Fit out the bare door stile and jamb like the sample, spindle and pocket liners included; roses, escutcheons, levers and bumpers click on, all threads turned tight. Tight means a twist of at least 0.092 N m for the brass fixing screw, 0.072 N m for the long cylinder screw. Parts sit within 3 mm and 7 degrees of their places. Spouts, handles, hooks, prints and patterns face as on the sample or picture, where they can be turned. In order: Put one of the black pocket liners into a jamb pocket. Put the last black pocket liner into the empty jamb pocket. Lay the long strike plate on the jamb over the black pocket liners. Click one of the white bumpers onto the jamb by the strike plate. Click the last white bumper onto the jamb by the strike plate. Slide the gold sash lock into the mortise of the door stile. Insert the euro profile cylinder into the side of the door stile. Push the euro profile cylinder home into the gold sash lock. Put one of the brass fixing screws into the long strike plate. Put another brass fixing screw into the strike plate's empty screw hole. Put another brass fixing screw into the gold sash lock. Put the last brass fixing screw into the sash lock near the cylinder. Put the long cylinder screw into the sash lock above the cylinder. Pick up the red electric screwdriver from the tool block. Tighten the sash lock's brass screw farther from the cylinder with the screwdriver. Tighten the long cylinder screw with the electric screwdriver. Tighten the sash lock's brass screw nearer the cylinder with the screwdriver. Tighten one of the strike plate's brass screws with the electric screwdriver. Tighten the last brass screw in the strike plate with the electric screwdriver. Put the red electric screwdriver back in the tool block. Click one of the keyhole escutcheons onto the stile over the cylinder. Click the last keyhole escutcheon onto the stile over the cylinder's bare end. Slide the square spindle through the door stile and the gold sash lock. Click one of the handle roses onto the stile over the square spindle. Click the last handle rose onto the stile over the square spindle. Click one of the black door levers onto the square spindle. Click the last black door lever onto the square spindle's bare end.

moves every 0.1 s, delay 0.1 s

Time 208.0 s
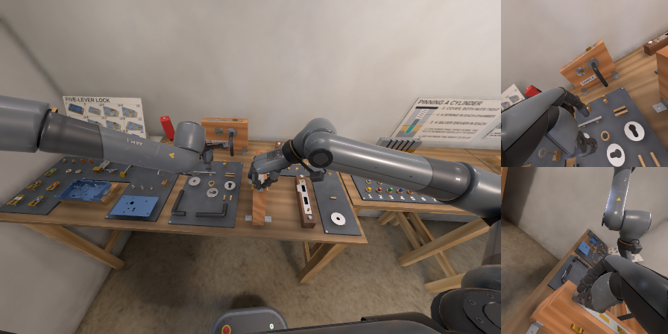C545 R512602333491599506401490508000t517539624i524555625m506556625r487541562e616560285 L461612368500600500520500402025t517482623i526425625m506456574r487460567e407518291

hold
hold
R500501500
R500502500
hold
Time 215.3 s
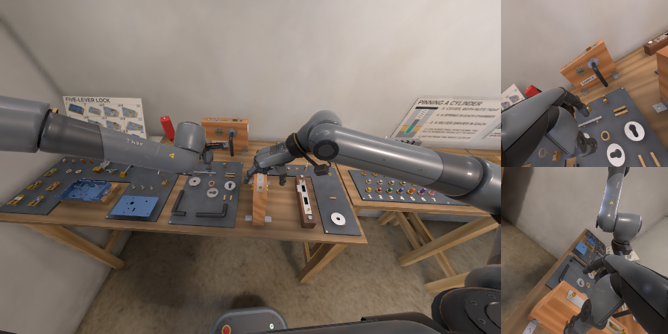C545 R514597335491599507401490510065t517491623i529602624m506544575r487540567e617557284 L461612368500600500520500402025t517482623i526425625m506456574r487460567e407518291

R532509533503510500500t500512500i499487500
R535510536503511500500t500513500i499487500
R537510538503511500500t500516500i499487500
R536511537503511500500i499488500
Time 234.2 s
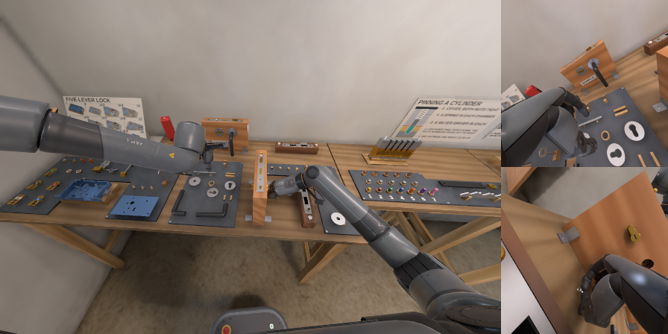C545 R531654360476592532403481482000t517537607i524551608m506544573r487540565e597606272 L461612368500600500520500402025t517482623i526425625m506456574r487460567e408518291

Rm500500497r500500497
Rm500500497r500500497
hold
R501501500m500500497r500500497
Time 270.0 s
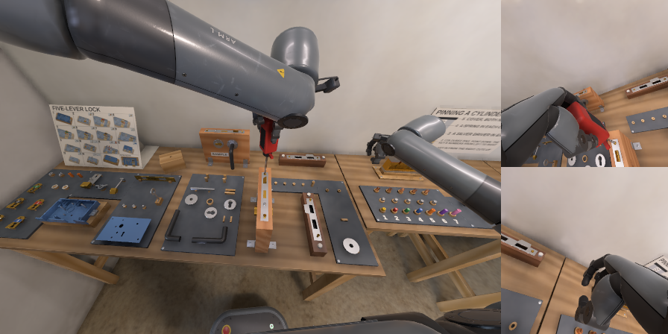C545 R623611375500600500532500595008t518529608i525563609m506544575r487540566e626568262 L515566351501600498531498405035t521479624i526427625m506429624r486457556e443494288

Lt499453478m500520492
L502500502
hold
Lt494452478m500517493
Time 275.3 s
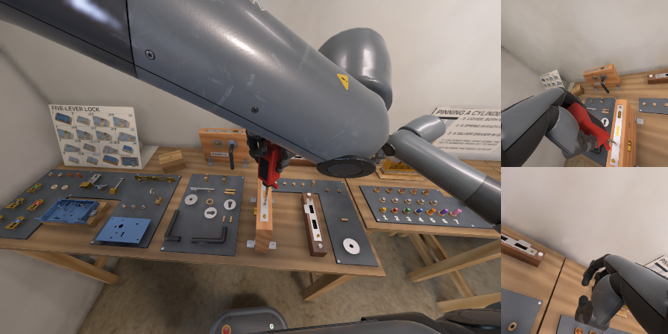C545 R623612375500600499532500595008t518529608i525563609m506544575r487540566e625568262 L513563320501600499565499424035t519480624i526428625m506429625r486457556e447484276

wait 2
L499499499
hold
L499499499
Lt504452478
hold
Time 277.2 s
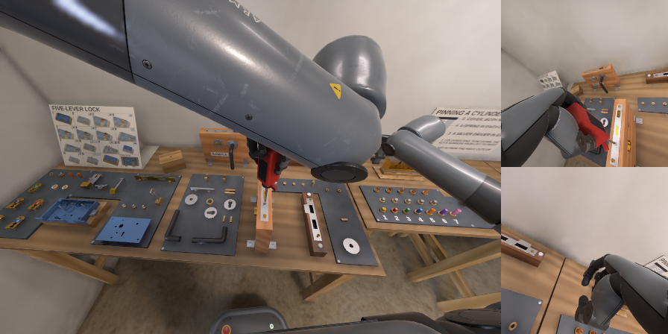C545 R623612375500600499532500595008t518529608i525563609m506544575r487540566e626568262 L513565320501600499563499423035t516480623i526428625m506428625r486457556e446484277

L499505500499501500500
hold
hold
L500506500500501501500
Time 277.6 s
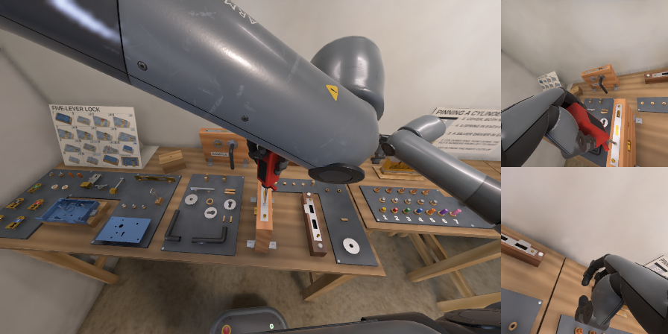C545 R623611375500600499532500595008t518529608i525563609m506544575r487540566e626568262 L513565320501600499562499422035t516480623i526428625m506428625r486457556e446484277

Lt508453479
L499505500499501500500
hold
hold
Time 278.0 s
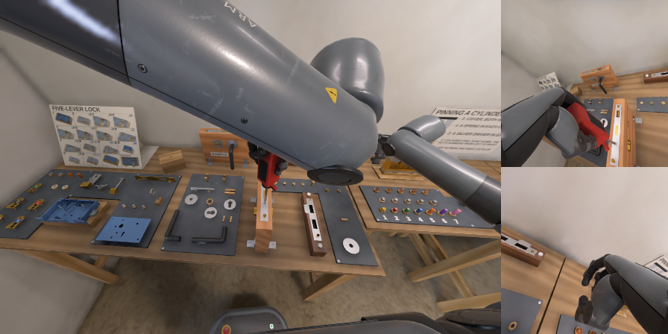C545 R623611375500600500532500595008t518529608i525563609m506544575r487540566e625568262 L513565320501600499561499421035t517480623i526428625m506428625r486457556e446484277

L499506500
L499506499500501501500
hold
L499506500499501500500
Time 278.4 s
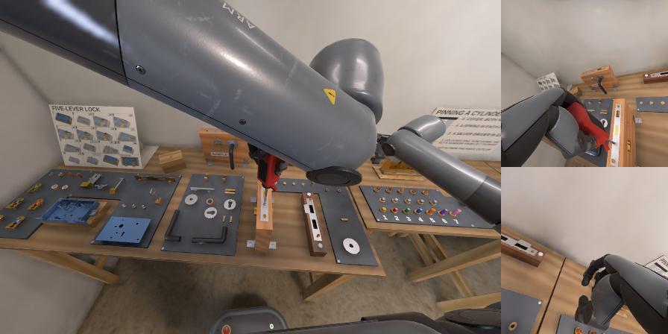C545 R623611375500600499532500595008t518529608i525563609m506544575r487540566e625568262 L513565320500600499561499421035t518480623i526428625m506428625r486457556e446484277

L499506501499501500500
hold
hold
hold
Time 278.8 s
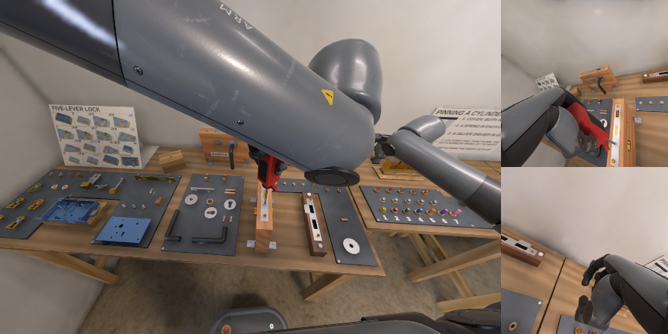C545 R623611375500600499532500595008t518529608i525563609m506544575r487540566e626568262 L513565320501600499560499420035t518480623i526428625m506428625r486457556e445484277

L499505500499501500500
L499506500
L499506500500501500500
L499506500500501501500
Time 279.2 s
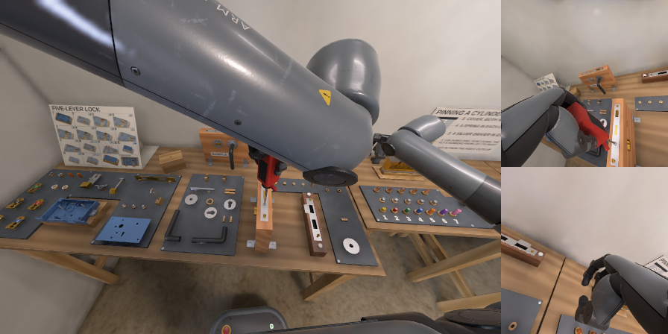C545 R623611375500600499532500595008t518529608i525563609m506544575r487540566e626568262 L513565320501600499559499419035t518480623i526428625m506428625r486457556e445484277

hold
L499506500499501500500
hold
hold
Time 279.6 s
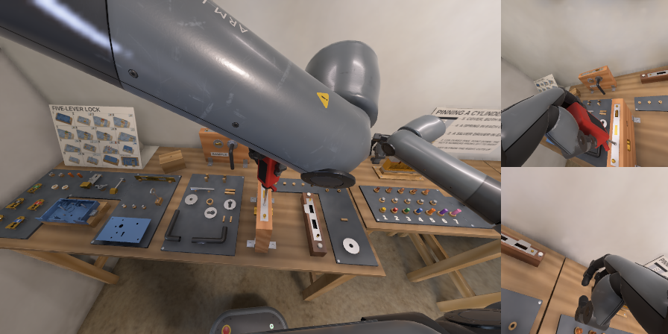C545 R623611375500600499532500595008t518529608i525563609m506544575r487540566e625568262 L513565320501600499558499419035t518480623i526428625m506428625r486457556e445484277

L499506500
L499506500499501501500
hold
L499506500500501500500
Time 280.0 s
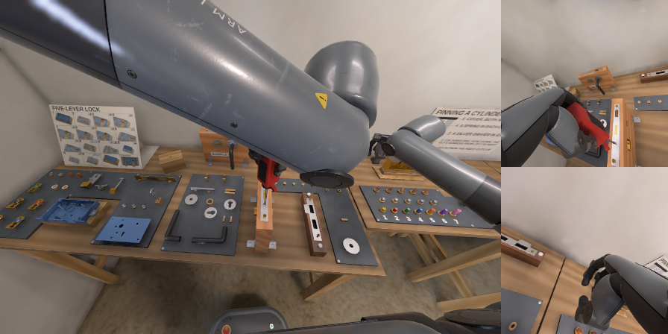C545 R623611375500600499532500595008t518529608i525563609m506544575r487540566e625568262 L513566320500600499557499418035t518480623i526428625m506428625r486457556e445485277

L499506500500501500500t505452478
hold
hold
L499506501499501501500
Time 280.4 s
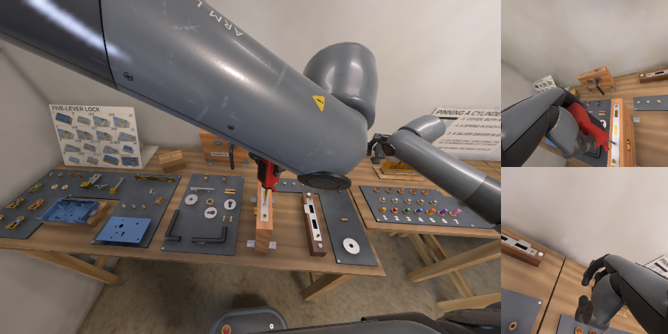C545 R623611375500600499532500595008t518529608i525563609m506544575r487540566e626568262 L513566320501600499557499418035t517480623i526428625m506428625r486457556e444485277

hold
L499506500499501500500
hold
L499506500
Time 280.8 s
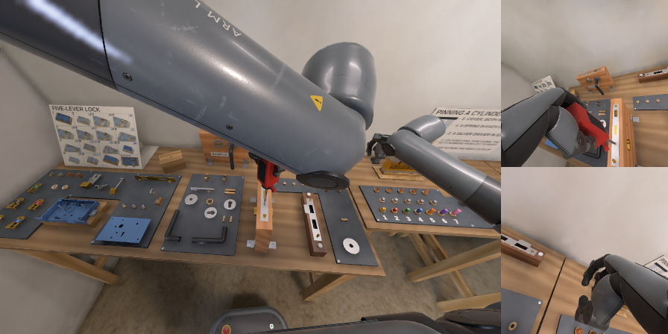C545 R623611375500600499532500595008t518529608i525563609m506544575r487540566e625568262 L513566320501600499556499417035t516480623i526428625m506428625r486457556e444485277

L499506500500501501500
hold
hold
L499506500499501500500
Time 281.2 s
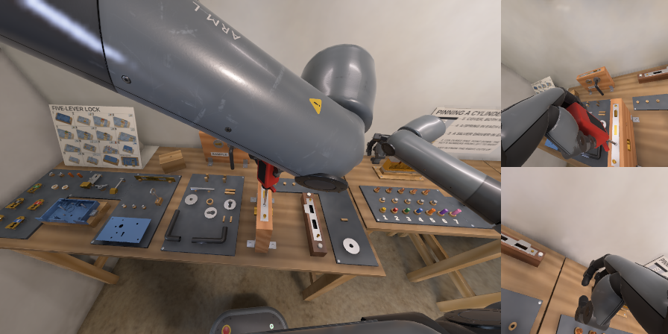C545 R623611375500600499532500595008t518529608i525563609m506544575r487540566e625568262 L513566320500600499555499416035t516480623i526428625m506428625r486457556e444485277

hold
hold
L500499501500500500500
hold
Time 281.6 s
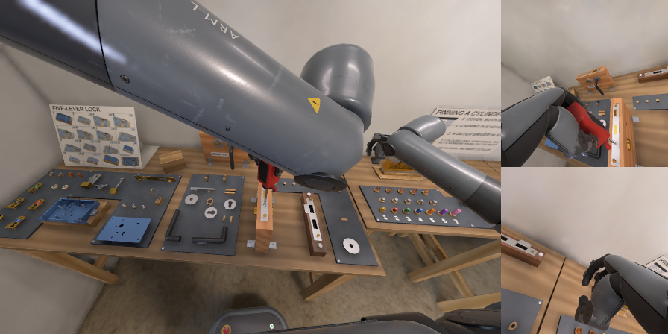C545 R623611375500600500532500595008t518529608i525563609m506544575r487540566e626568262 L512566320501600499555499417035t521480624i526427625m506430624r486457556e444485278

hold
Lt497452478i498526491m500518491
hold
L501500501500501500500
L501500501500495500500
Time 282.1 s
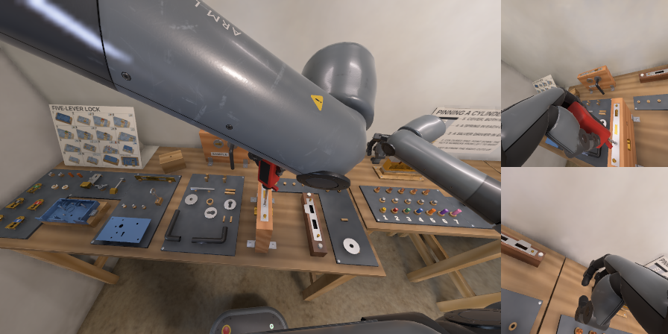C545 R623611375500600499532500595008t518529608i525563609m506544575r487540566e626567262 L512566320501600499557499418034t524480624i526427625m506431624r486457556e444485277

L501500501500489500500t496452479m500519492
L501500500500486500500
L500500500501487500500
L499500500501492500500t501453479m500523491
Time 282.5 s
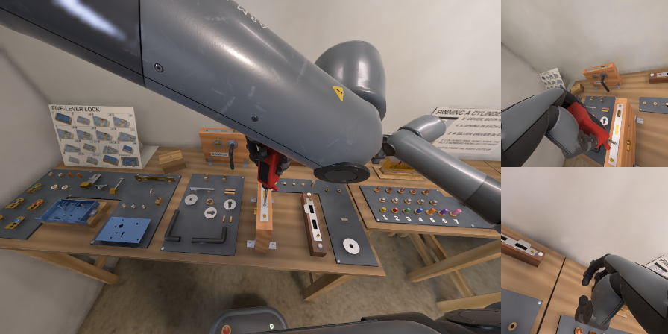C545 R623612375500600499532500595008t518529608i525563609m506544575r487540566e625567262 L513566320501600499569498427035t518479623i526427625m506429625r486457556e448485277

hold
L499500499
hold
hold
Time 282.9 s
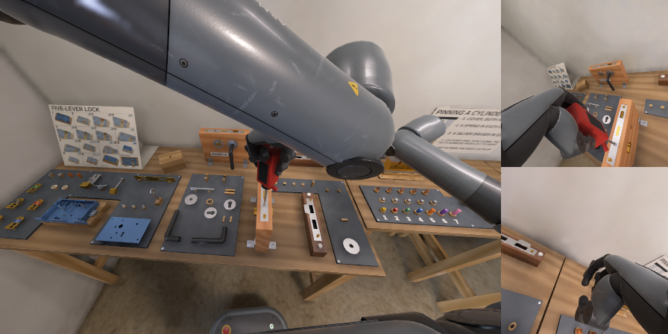C545 R623612375500600499532500595008t518529608i525563609m506544575r487540566e625568262 L513566320501600499574499433035t514479623i526428625m506427625r486457556e450485278

L500500500500496500500
L500500500500491500500t506454480i498525492m500524490
L500500500500493500500
hold
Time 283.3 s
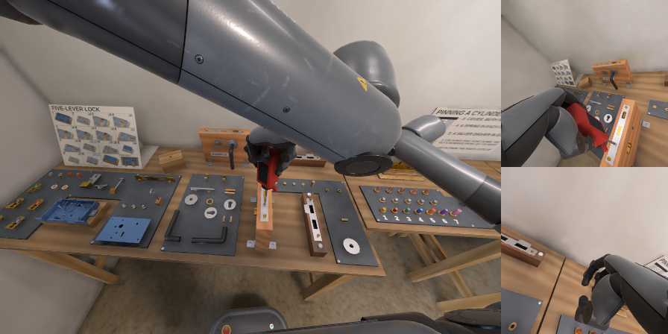C545 R623612375500600499532500595008t518529608i525563609m506544575r487540566e626568262 L513566320501600499579499438035t513479623i526428625m506427625r486457556e452485278

hold
Lt509454479m500525489
hold
hold
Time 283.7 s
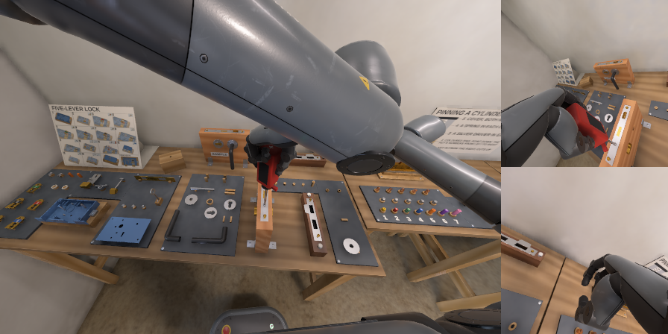C545 R623611375500600499532500595008t518529608i525563609m506544575r487540566e626568262 L513566320501600500580499440035t513479623i526428625m506427625r486457556e452485278

L500493500
L500486500
L500477499
L499473499t509453479e497494491
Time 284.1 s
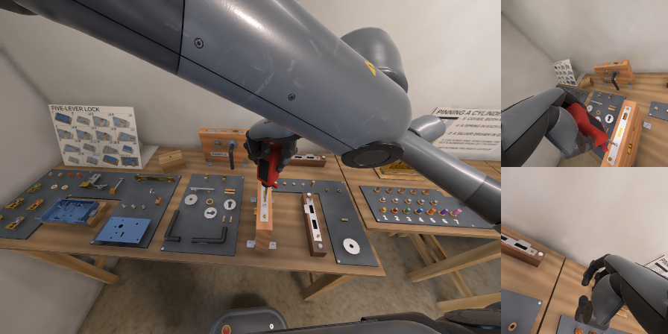C545 R623612375500600499532501595008t518529608i525563609m506544575r487540566e625568261 L513562320501600499580499440035t514479623i526428625m506427625r486457556e451485277

L500476499e498494492
L500483499e499497495
L500490500e499499498
Le500500499
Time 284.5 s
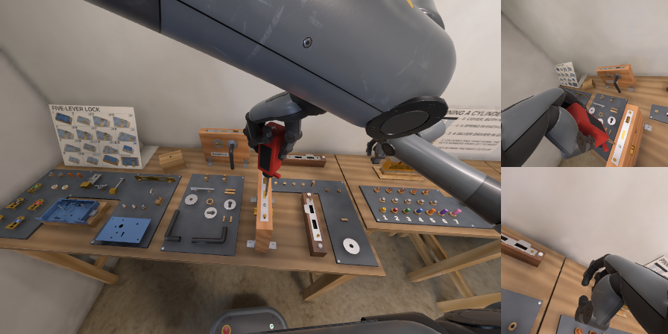C545 R623611375500600499532500595008t518529608i525563609m506544575r487540566e625567262 L513554320501600499580499440035t515479623i526428625m506427625r486457556e450483274

hold
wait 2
Lt509453479
hold
hold
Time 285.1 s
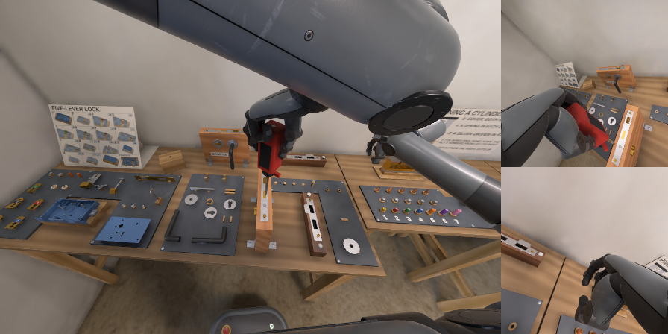C545 R623611375500600499532500595008t518529608i525563609m506544575r487540566e625567262 L513553320501600499580499440035t515479623i526428625m506427625r486457556e450482274

L500499499
hold
hold
hold
L500499500 B496500500
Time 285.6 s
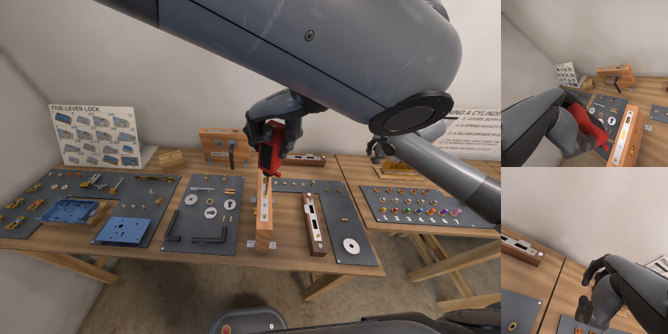C545 R623611375500600499532500595008t518529608i525563609m506544575r487540566e625567262 L513553320501600499580499440035t517479623i526428625m506428625r486457556e450482274

B483500500
B468500500
B458500500
B458500499
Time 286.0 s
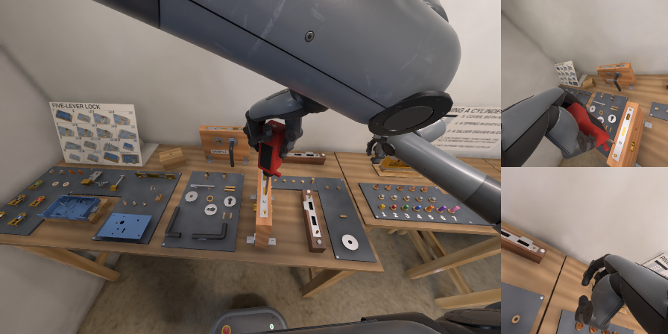C545 R623612374500600498532501595008t518529608i525563609m506544575r487540566e626567259 L513554319501600498580498440035t517479623i526428625m506428625r486457556e450482271

B467500499
B484500499
hold
hold
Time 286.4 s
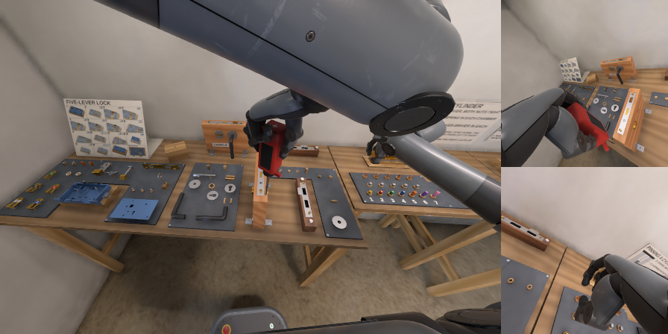C544 R623610376500600501532499595008t518529608i525563609m506544575r487540566e625568265 L513553320501600501580500439035t517479623i526428625m506428624r486457556e450483277

hold
hold
hold
L500498495500500500500
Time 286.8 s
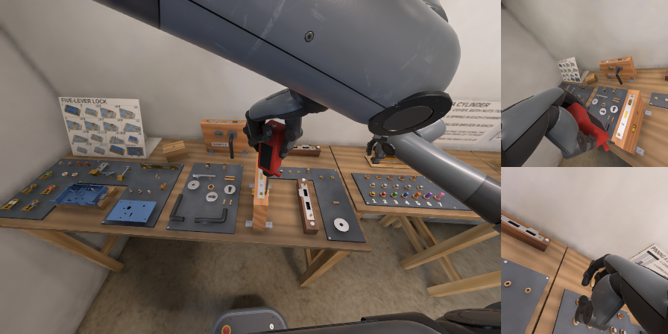C545 R623612375500600499532501595008t518529608i525563609m506544575r487540566e625567261 L513554320501600499580499440035t517479623i526428625m506428624r486457556e450482273

hold
hold
L500499502
hold
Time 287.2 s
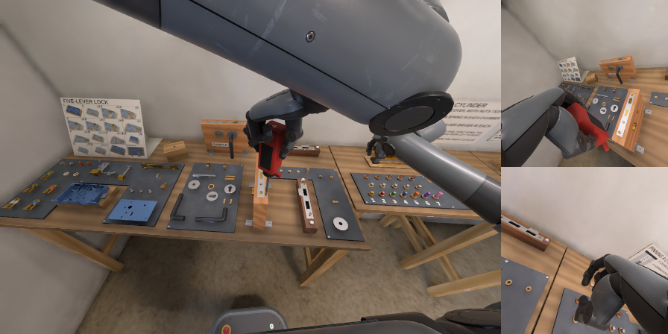C545 R623612375500600499532501595008t518529608i525563609m506544575r487540566e625567261 L513554320501600499580499440035t517479623i526428625m506428624r486457556e450483274

L499499500500502500500
L498501505500505500500
L496504512500509500500
L495506517500512500500
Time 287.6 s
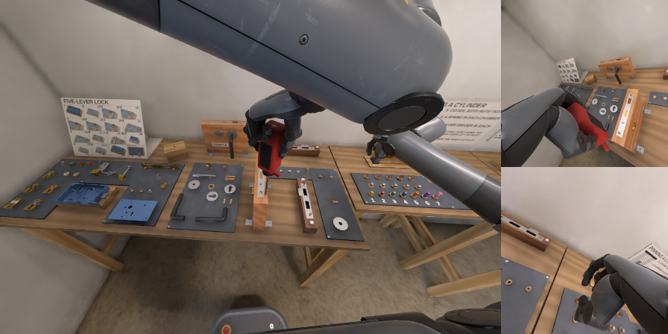C545 R623611375500600500532500595008t518529608i525563609m506544575r487540566e625568262 L513554321501600499578499437035t517479623i526428625m506428624r486457556e449483275

L494506518500513500500
L494506515500513500500
L496508509500509500500
L498509504500504500500
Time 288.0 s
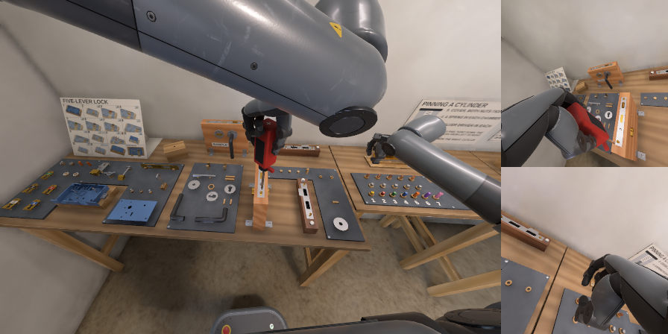C545 R623612375500600499532501595008t518529608i525563609m506544575r487540566e625567261 L510557328500600498565498424035t517479623i526428625m506428624r486457556e444485278

L500507502
L500504501501501500500
hold
L499499499500500500500
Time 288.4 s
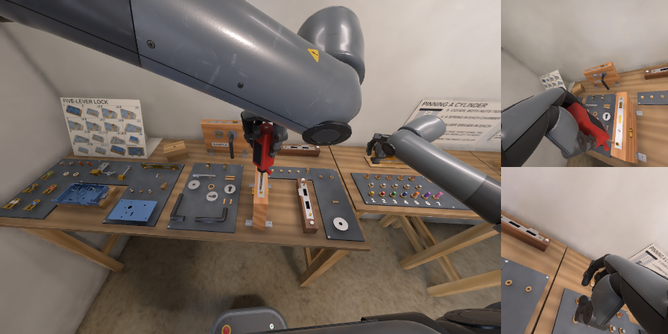C545 R623612375500600499532501595008t518529608i525563609m506544575r487540566e625567261 L510561329500600498561499421035t517479623i526428625m506428624r486457556e443486279

hold
hold
hold
L501501499
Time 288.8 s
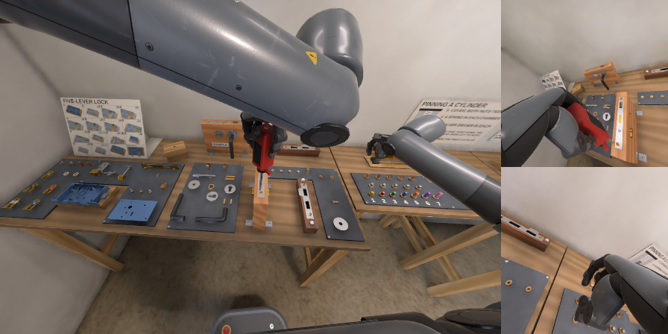C545 R623611375500600499532500595008t518529608i525563609m506544575r487540566e626567262 L510561329500600498561499421035t517479623i526428625m506428624r486457556e443486279

L501502498501500499500
L500502498
hold
hold
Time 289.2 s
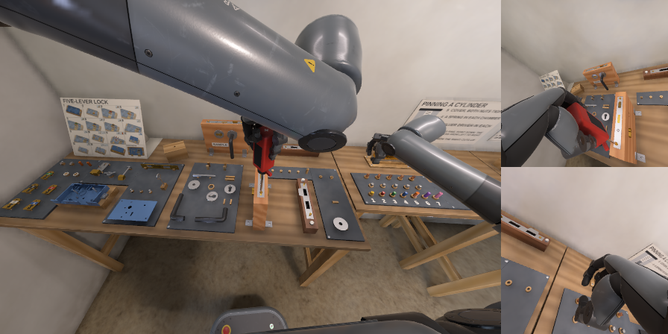C545 R623611375500600499532500595008t518529608i525563609m506544575r487540566e625567262 L510562329501600499561499421035t517479623i526428625m506428624r486457556e443487279

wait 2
L500502499
L500504499
L500506499500501500500
L500506500
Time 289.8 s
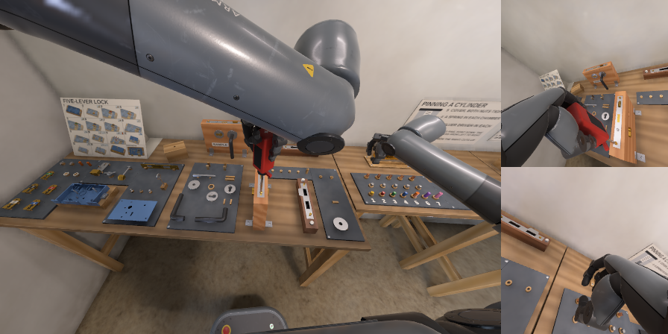C545 R623611375500600499532500595008t518529608i525563609m506544575r487540566e625567262 L510563329501600499562499421035t517479623i526428625m506428624r486457556e443487280

L499507500t508453479
L499507500499501500500
hold
L499506500499501500500
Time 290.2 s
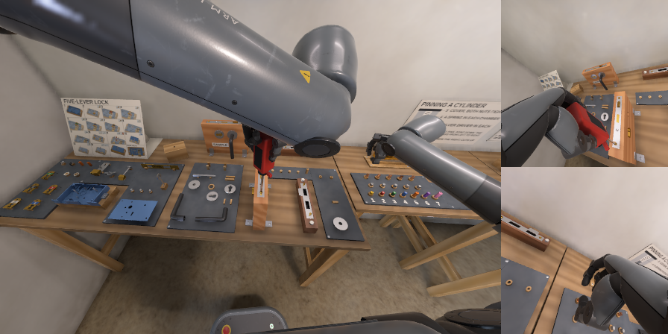C545 R623611375500600500532500595008t518529608i525563609m506544575r487540566e625568262 L510563329501600500560499420035t518480623i526428625m506428624r486457556e443487281

Lm500523491
hold
L499506500499501501500
hold
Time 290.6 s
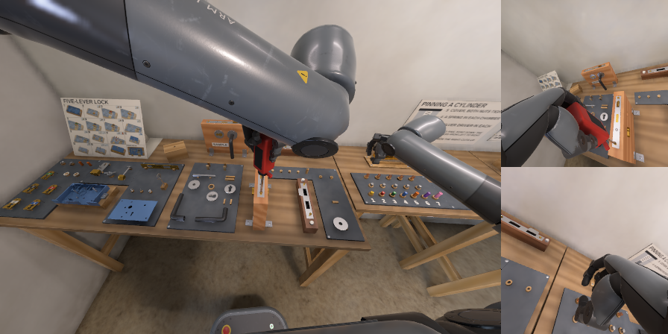C545 R623611375500600499532500595008t518529608i525563609m506544575r487540566e625568262 L510564329502600500560499420035t519480623i526428625m506429624r486457556e442487280

L499505500499501500500
L499506500
hold
L499506500500501501500
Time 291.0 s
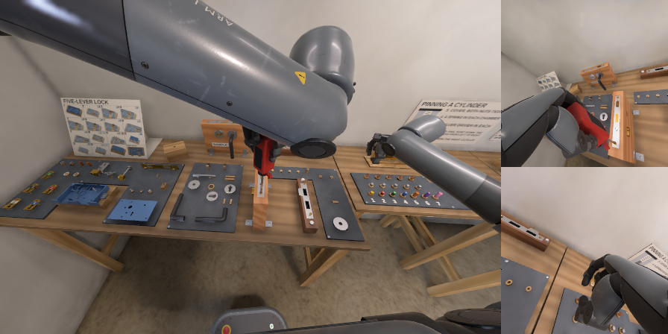C545 R623611375500600499532500595008t518529608i525563609m506544575r487540566e625568262 L510564329501600499559499419035t519480623i526428625m506429624r486457556e442487281

hold
L499506500499501500500
hold
hold
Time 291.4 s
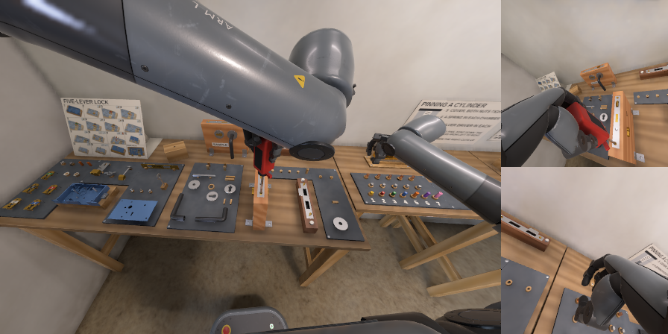C545 R623611375500600500532500595008t518529608i525563609m506544575r487540566e625568262 L510564329501600500558499418035t519480623i526428625m506429624r486457556e442487281

L499506500499501501500
Lt505453479m500522491
L500505500500501500500
L500506500500501500500
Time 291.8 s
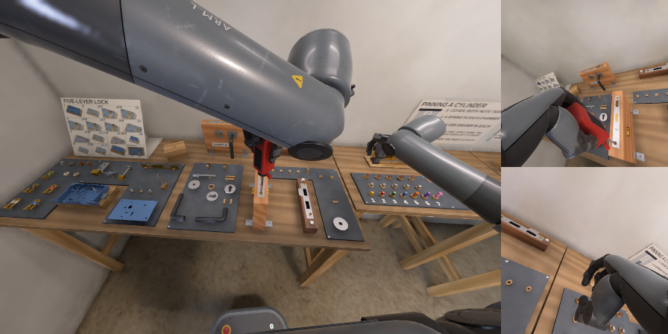C545 R623611375500600499532500595008t518529608i525563609m506544575r487540566e626568262 L510564329501600499557499418035t519480623i526428625m506429624r486457556e442487281

hold
hold
L499506500499501500500
hold
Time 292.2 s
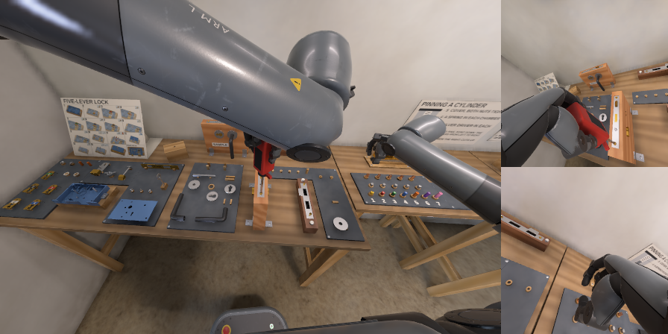C545 R623611375500600499532500595008t518529608i525563609m506544575r487540566e626568262 L510565329501600500556499417035t518480623i526428625m506428624r486457556e441487281

L499506500499501501500
L499506500499501501500
hold
hold
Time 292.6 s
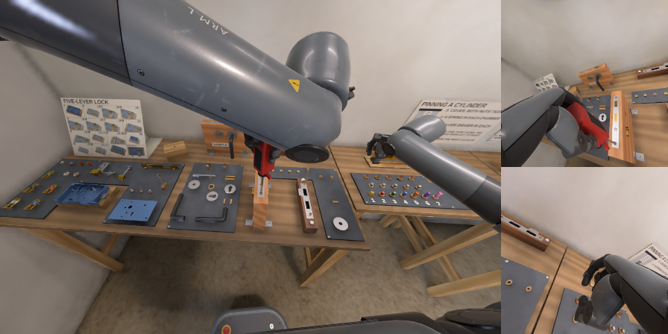C545 R623611375500600499532500595008t518529608i525563609m506544575r487540566e626568262 L510565329501600500555499417035t518480623i526428625m506428624r486457556e441488281

L499506500499501500500
hold
L499506499t504453479
L499506499500501501500
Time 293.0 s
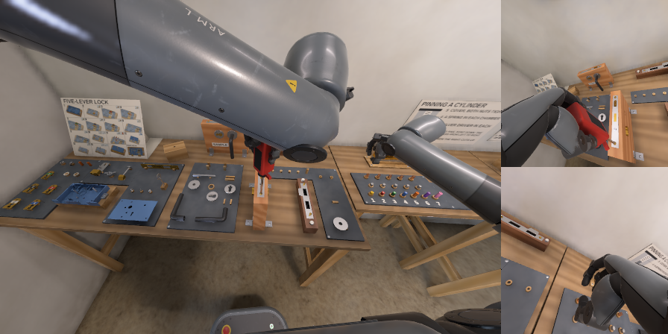C545 R623611375500600499532500595008t518529608i525563609m506544575r487540566e625568262 L510565329502600499554499416035t518480623i526428625m506428624r486457556e441488281

hold
L500506500499501500500
L499506500499501500500
hold
